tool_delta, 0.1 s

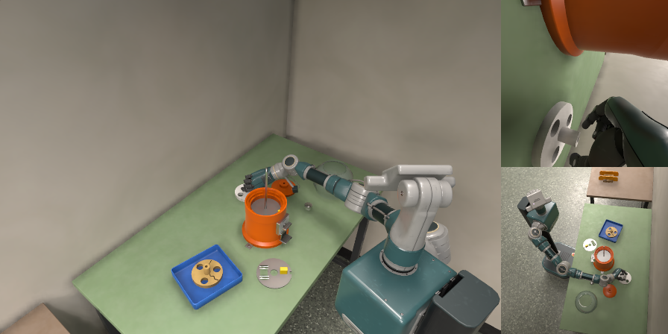R -21 1005 1168, -63 56 54, -65 0 -76, 26, tips 15 19 124, 15 75 126, 7 43 74, -10 40 66, -21 39 60. Base. Camera 1910, -1 61 79, 100 1 0

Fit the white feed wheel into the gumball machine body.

R509500505500500500501t500500500i500500499m500500500l500500500 B500500500
